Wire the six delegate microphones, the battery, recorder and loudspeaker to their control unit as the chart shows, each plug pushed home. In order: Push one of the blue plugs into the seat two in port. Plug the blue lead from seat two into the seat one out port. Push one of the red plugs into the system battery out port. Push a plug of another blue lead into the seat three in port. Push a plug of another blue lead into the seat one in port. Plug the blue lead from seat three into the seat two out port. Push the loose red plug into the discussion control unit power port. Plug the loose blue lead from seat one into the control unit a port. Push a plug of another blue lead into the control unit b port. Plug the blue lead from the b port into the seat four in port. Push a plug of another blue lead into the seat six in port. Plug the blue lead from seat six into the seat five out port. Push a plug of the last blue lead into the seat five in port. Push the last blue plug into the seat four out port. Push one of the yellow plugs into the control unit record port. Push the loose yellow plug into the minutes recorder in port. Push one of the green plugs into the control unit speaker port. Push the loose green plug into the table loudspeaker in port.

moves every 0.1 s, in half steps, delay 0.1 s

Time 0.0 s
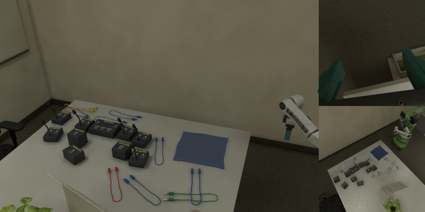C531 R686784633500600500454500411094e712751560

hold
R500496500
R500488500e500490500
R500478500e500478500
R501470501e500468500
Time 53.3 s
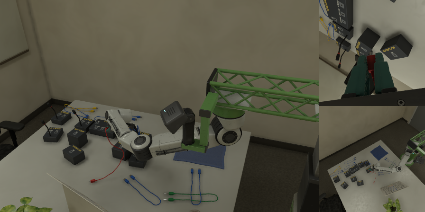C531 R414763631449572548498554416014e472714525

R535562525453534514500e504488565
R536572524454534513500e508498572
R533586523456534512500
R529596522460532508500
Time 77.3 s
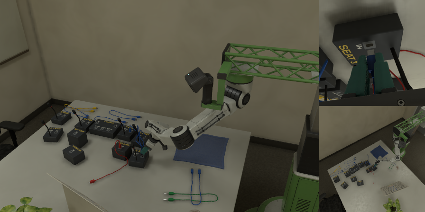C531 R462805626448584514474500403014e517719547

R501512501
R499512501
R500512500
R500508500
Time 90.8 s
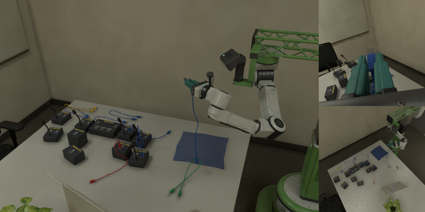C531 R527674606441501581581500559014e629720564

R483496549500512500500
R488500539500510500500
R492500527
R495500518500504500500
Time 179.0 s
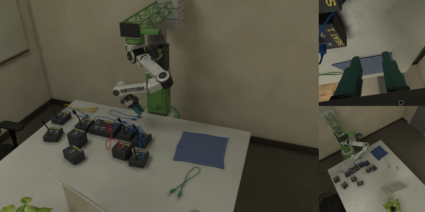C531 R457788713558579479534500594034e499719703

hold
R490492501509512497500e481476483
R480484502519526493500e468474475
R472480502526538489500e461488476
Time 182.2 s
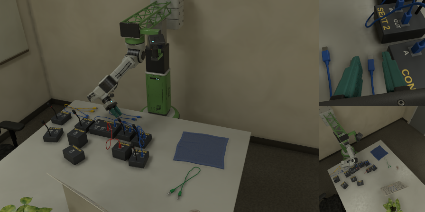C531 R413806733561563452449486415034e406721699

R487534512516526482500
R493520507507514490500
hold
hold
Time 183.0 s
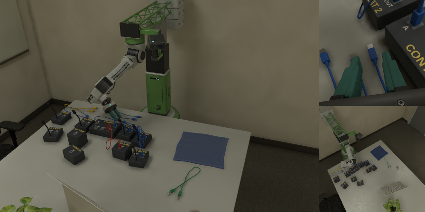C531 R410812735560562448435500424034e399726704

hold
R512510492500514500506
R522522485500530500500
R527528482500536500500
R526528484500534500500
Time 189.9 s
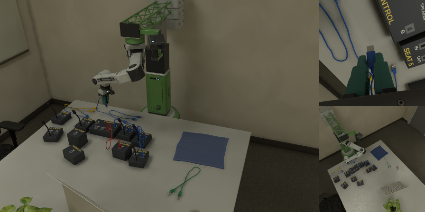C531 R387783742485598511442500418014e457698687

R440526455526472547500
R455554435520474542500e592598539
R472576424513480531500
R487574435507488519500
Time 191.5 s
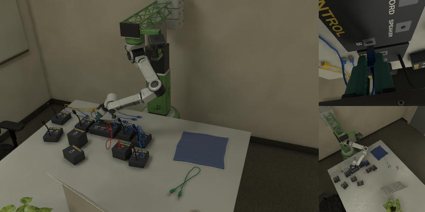C531 R374803722441578523464500407014e486731699

R499512501
R499512501
hold
hold
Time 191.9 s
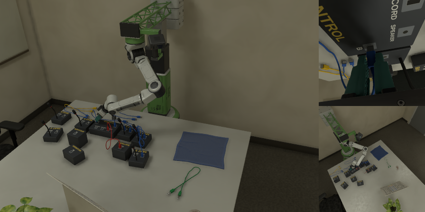C531 R374805723441578523464500407014e486733699

R500502500
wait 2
R500510500
R500516500
R500520500
R500520500
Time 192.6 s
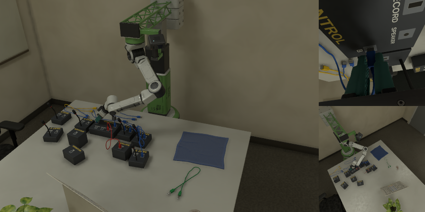C531 R374807723441577523464500407014e486734700

R500520500
hold
hold
R500506500
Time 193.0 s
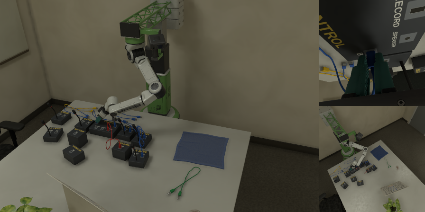C531 R374808723440577523464500407014e486735701

R500502500500500497520e493492493
hold
hold
hold
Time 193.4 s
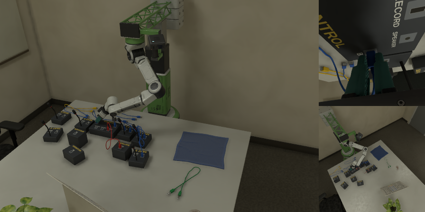C531 R374808723441577523464500407014e486734700

hold
hold
hold
R500498500
R501496499
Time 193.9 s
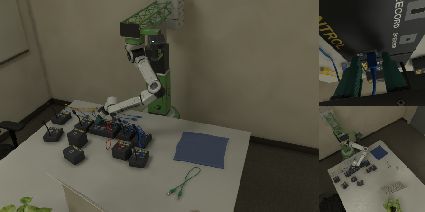C531 R374808723441577523464500407034e485734700

R509484497
R519470493
R527454491
R533442488
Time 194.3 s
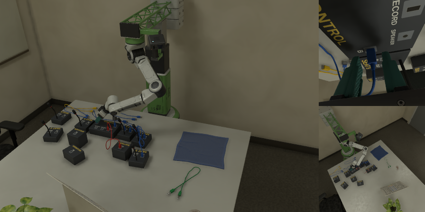C531 R375806722441577523464500407034e488732700

R533424488e542446507
R530416494e537434504
R528448520499500496500e523448501
R528490553496500490500e504470496
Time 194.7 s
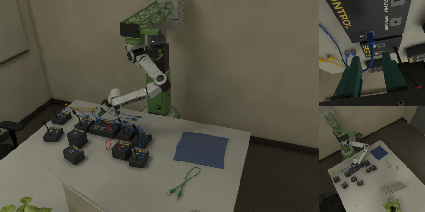C531 R382792720441578523464500407034e496721701

R536520573492500474500e474480481
R546530575485500459500e440480463
R545532562481498451500e409482451
R541528543480496447500
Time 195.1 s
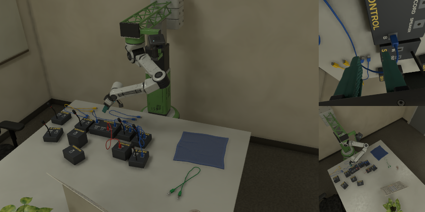C531 R390792733456588518464500407034e491715698

R537524531480498444500
R535524525480498444500
R532522519480498444500
R532520516480498444500
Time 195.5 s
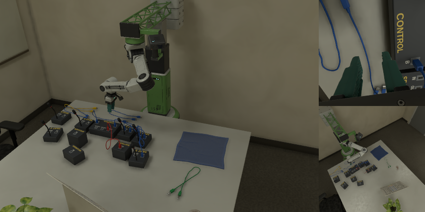C531 R399797740491600503466500406034e465714688

R531518512480498444500
R529518511480500444500
R528518509482498443500e374528524
R525516506482498443500
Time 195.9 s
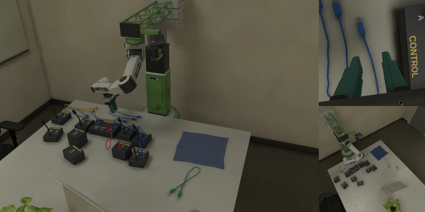C531 R405801743530595489467500405034e436718688

R524516505482498446500
R523518503483498447500
R523522503483498444500
R520524503483498447500e424544550
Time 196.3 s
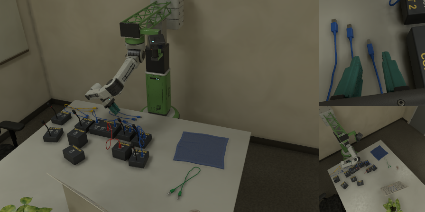C531 R410805744565573479469500405034e416726696

R514530500487500460500e440534544
R509532497491500473500
R506522500495500486500
R501508501499500496500
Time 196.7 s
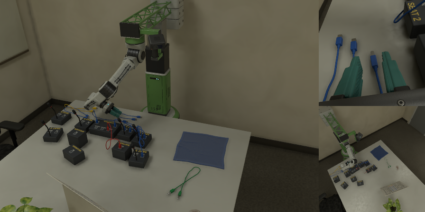C531 R413811744584547473470500405034e403735705

R500500500
hold
hold
hold
R521522493503494509500
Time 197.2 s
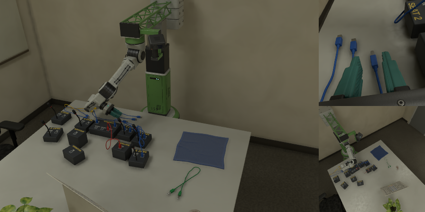C531 R414812744585546473470500405034e403737706

R540544487505488517500
R538546488504490513500
R523534495
R513524499
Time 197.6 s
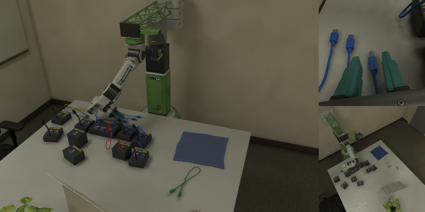C531 R420819742582553479475500403034e411738702

R507516499
hold
hold
R500502500501500501466
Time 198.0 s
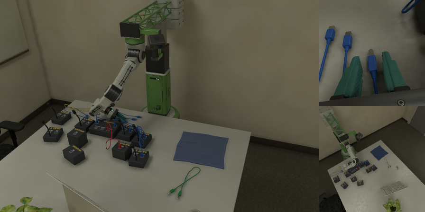C531 R421823742582552479475500403034e412740702

hold
hold
hold
hold
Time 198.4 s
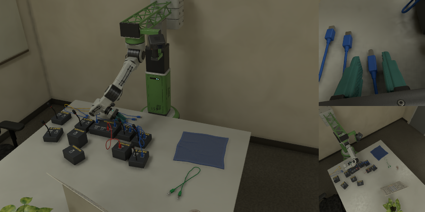C531 R421823741582553479476500403034e412740702

hold
hold
hold
hold
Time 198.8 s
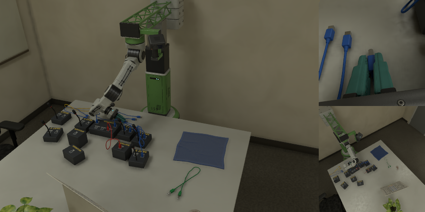C531 R421823741582553479475500403012e412740702

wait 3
R492482524501498501500
R479462545501494504500e483488502
R455446554503486511500e482478498
R429440551502476520500e492470491
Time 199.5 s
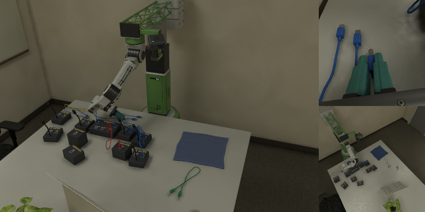C531 R418818747581555482478500402012e411739703

R407442536504466527500e505466485
R394452516502462531500e512464480
R388462499501458535500e515466481
R386470487498458538500
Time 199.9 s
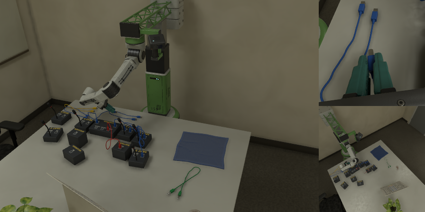C531 R398806754570571502503500400012e410732700

R383476476493458537500
R382480469491458537500
R384484462488456536500e507476490
R385486458485458536500e502476493
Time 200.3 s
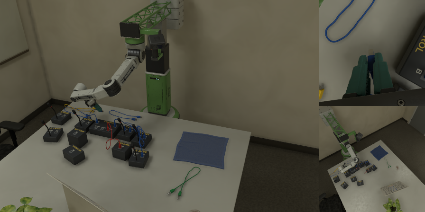C531 R373801748546587516533500406012e413727697

R387490453482458536500e494478497
R385492449479458533500
R387492445475458532500
R390494442474458530500
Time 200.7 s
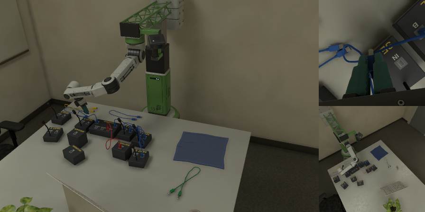C531 R349799738518597513561500421012e411722696

R393496437471460530500e463478513
R394498432468460528500e454474519
R397498432465460525500e447478526
R400500430466458522500e441484534
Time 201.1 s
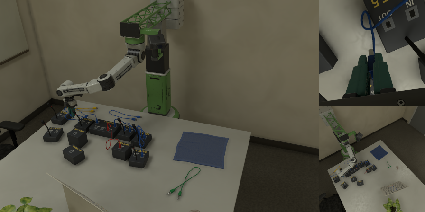C531 R326798725497600495582499442012e404718699

R406504427463458519500e434488544
R413506426461460517500e427494553
R424512423459462515500e428502560
R441516424460462510500e429510568
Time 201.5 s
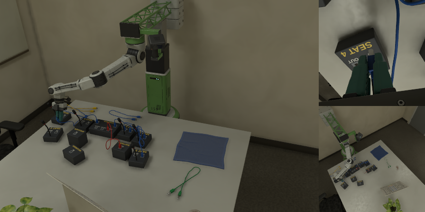C531 R307799710490594467595500469012e390716708

R476524443469470508500
R507526463479482504500
R515518481489492503500
hold
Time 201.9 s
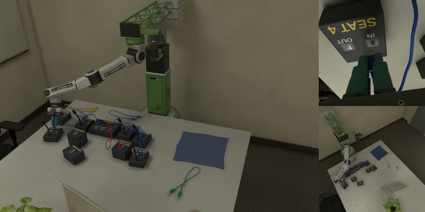C531 R302803700493586449599500487012e381719718

R501500499499500499500
hold
hold
hold
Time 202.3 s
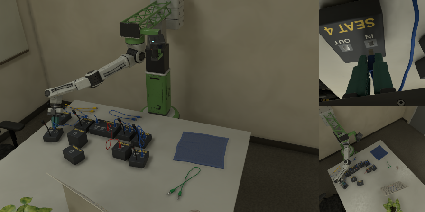C531 R303804699494585448599500488012e381719718

R501508499499500501500
R501516499497500500500
R503518500497500500500
R501514501
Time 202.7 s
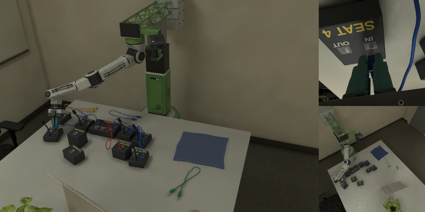C531 R303805699494584447599500488012e381720718

R500512500
R500512500
hold
hold
